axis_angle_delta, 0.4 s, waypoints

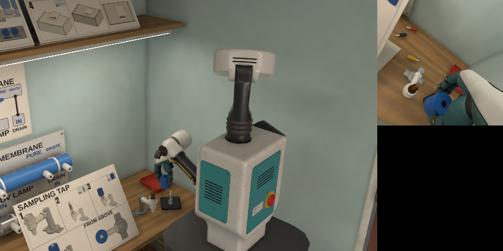R 503 -286 958, -14 -1 -99, 98 -12 -14, 34, tips 14 22 124, 23 71 125, 6 72 125, -10 43 56, -22 42 51. Base. Camera -558 873 1902, 58 -71 -40, -77 -64 3

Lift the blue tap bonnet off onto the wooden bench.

position: -0.4 -0.6 -10.5; rotation: 0.01 -0.10 -1.00 13.0; gripper: 1.9; thumb: 0.1 1.5 -0.3; index: -0.1 -0.7 -0.1; middle: 0.0 -0.8 -0.3; ring: 0.0 0.0 -0.1; little: 0.1 -0.1 0.1
base: 0.0 0.0 0.0
